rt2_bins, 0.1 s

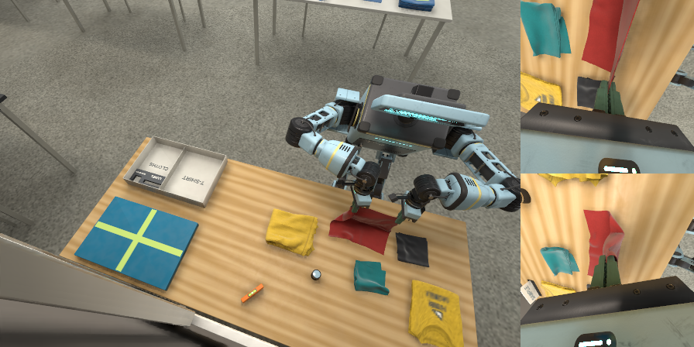R 516 -103 142, 20 6 -98, -93 -29 -21, 2. L 508 76 138, 20 -3 -98, -98 0 -20, 2. Base. Camera 1070 -310 1136, -51 -19 -84, -32 95 -2

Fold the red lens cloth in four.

0 121 128 120 127 125 129 255 120 128 121 128 125 128 253 128 128 128
